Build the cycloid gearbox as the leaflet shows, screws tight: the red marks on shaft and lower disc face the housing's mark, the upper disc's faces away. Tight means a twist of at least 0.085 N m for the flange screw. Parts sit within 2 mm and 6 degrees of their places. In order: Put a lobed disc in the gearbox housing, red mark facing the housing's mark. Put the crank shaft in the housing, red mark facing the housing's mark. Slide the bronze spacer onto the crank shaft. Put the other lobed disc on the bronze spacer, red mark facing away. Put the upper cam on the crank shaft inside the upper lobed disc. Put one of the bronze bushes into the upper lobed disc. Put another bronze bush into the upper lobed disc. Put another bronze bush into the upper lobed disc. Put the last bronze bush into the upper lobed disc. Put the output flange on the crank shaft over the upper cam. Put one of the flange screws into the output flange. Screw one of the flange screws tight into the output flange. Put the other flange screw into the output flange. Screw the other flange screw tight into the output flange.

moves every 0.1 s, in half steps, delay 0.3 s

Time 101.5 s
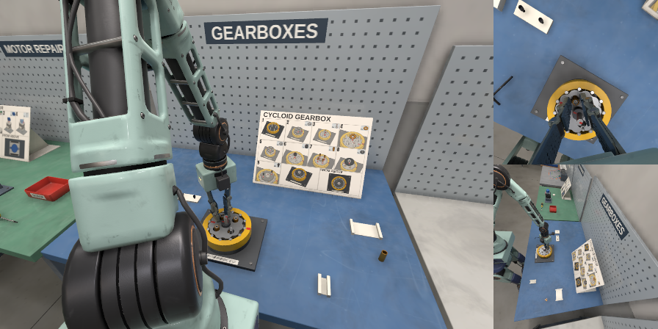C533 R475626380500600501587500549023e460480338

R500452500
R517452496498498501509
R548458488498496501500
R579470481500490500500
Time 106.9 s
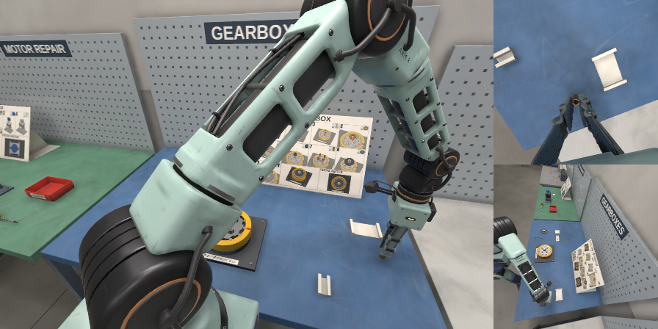C533 R589630349500600500541500591014e528501330

R449412507498508501500e433444491
R413436515498516501500
R388468515498520501500
R380490517498522501500
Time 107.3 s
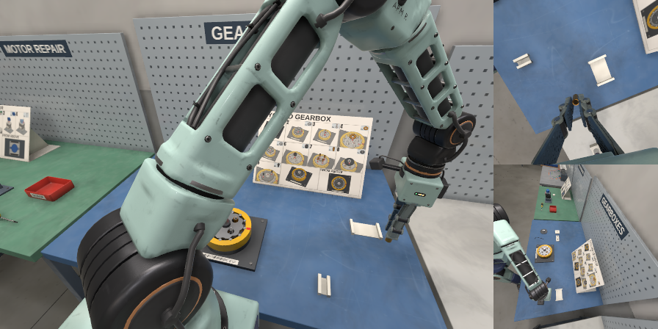C533 R586611349501600501542499591014e520492327

R375500517500522503500
R373500519500520503500
R375500517500520503500
R373500519500522503500
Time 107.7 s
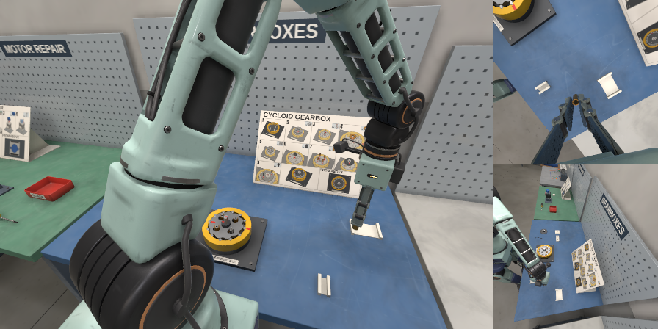C533 R565605353501600500554499584014e502480325

R375500517498522501500
R373500519498522501500
R372498517500522503500
R375498517501522502500
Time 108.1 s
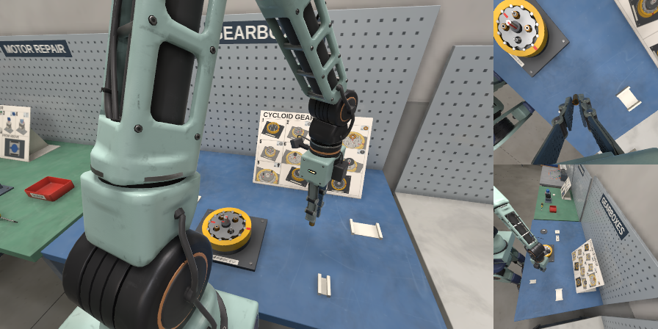C533 R535605358501600500568499573014e488473320

R380500517501520502500
R385502518500520503500
R404502514500520503500
R424504510500520503500
